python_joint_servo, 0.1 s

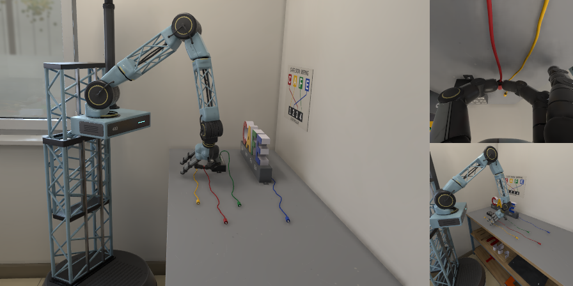R joints -23 47 -14 121 58 49 106, 494 220 39, -34 44 -83, -83 -55 6, 6, tips 0 -18 158, 30 102 173, 0 11 161, -30 103 173. Torso joints 631. Base. Camera 1334 -1477 630, -41 88 -24, 90 43 4
arm.servo_j([-0.400, 0.819, -0.252, 2.106, 1.018, 0.861, 1.845])
arm.gripper.move(0.006)
arm.move_thumb(0.000, -0.018, 0.158)
arm.move_index(0.030, 0.102, 0.173)
arm.move_middle(0.000, 0.011, 0.161)
arm.move_ring(-0.030, 0.103, 0.173)
torso.move(0.631)
base.move(0.000, 0.000, 0.000)

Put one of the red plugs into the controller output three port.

arm.servo_j([-0.418, 0.724, -0.218, 2.239, 1.114, 0.696, 1.691])
arm.gripper.move(0.000)
arm.move_thumb(0.000, -0.009, 0.153)
arm.move_index(0.030, 0.098, 0.176)
arm.move_middle(0.000, -0.003, 0.152)
arm.move_ring(-0.030, 0.101, 0.174)
